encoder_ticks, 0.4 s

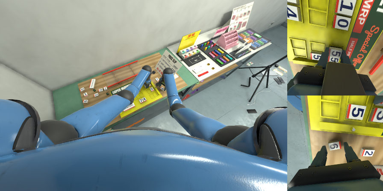R joints -5 25 67 0 -91 48, 585 -171 863, 0 0 -100, 69 73 0, 54. L joints -23 40 42 0 -81 143, 604 -8 864, 0 0 -100, 87 50 0, 39. Torso joints 762. Base. Camera 93 2 1667, 44 1 -90, 3 -100 0
1990,2335,2805,2047,1007,2599,54,1785,2500,2523,2047,1123,3675,39,762,0,0,2048

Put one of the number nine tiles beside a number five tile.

1990,2337,2771,2047,1040,2599,54,1785,2509,2489,2047,1150,3675,30,762,0,0,2048
